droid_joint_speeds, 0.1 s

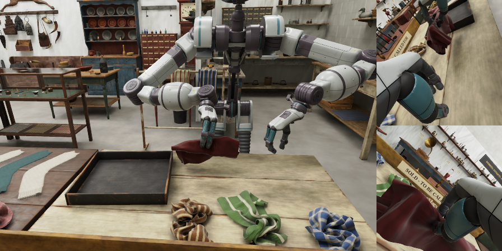R joints 50 48 -63 128 -9 -77 66, 632 -143 958, 46 -13 -88, 89 10 45, 0, tips 22 46 152, 30 66 154, 6 67 154. L joints 77 61 -83 118 71 -44 -3, 569 157 924, 1 0 -100, -50 86 0, 35, tips 22 -30 153, 30 -85 155, 6 -86 155. Torso joints 533. Base. Camera 1575 -107 1402, -93 -11 -36, -11 99 -2

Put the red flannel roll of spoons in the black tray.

[-0.01, 0.03, -0.01, 0.00, -0.12, 0.07, 0.01, 1.00, 0.000, 0.000, 0.000, 0.000, 0.000, 0.000, 0.000, 0.000, 0.000, 0.00, 0.00, 0.00, 0.00, 0.00, 0.00, 0.00, 0.70, 0.000, 0.000, 0.000, 0.000, 0.000, 0.000, 0.000, 0.000, 0.000, 0.000, 0.000, 0.000, 0.00]
